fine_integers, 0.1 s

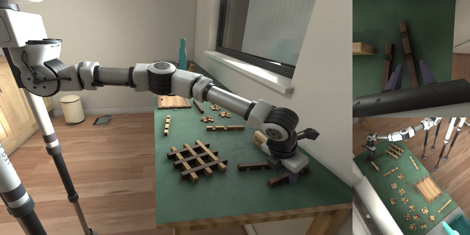R 929 -332 850, 45 7 -89, 15 -99 0, 40. Base. Camera 483 -647 1254, 24 86 -45, 96 -26 1
92860,-33155,84958,-30113,-2216,-7266,3959,0,0,0

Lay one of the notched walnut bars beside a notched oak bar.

92861,-33145,84159,-30112,-2222,-7284,3959,0,5,0
